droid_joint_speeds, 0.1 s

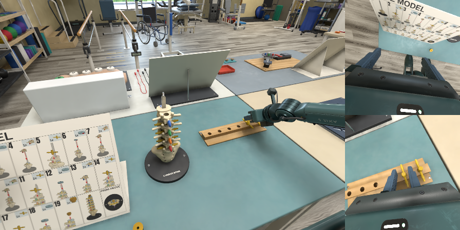R joints 93 78 -121 86 -117 21 38, 542 -538 67, 70 -9 -71, -13 -99 1, 29. L joints 148 60 -117 108 -57 106 -135, 361 298 380, 0 0 -100, 0 -100 0, 110. Torso joints 325. Base. Head -18 38. Camera 111 -27 526, 75 -24 -62, -31 -95 0

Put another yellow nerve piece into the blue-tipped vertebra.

[-0.12, -0.06, 0.01, -0.07, -0.11, -0.09, 0.13, 0.79, 0.00, 0.00, 0.00, 0.00, 0.00, 0.00, 0.00, 0.00, 0.000, 0.000, 0.000, 0.00, 0.00, 0.00]
